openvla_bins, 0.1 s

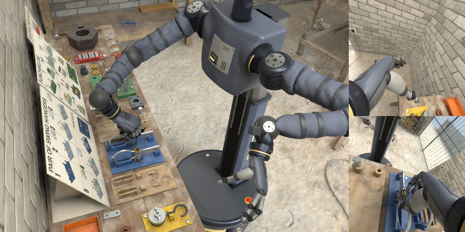R -170 77 1312, -3 72 69, 100 8 -3, 7, tips 17 29 106, 18 60 108, 7 43 74, -10 40 65, -21 39 59. L 159 230 894, -75 64 18, -49 -71 50, 96, tips 15 12 123, 21 -106 124, 4 -106 125, -13 -107 122, -28 -104 102. Base. Camera 1025, 3 -72 -69

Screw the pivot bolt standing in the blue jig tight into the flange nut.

128 128 128 128 137 136 0 128 129 128 128 128 128 128 128 128 128 128 128 128 128 128 128 128 128 128 128 128 255 128 128 128 128 128 128 128 128 128 128 128 128 128 128 128 128 128 128
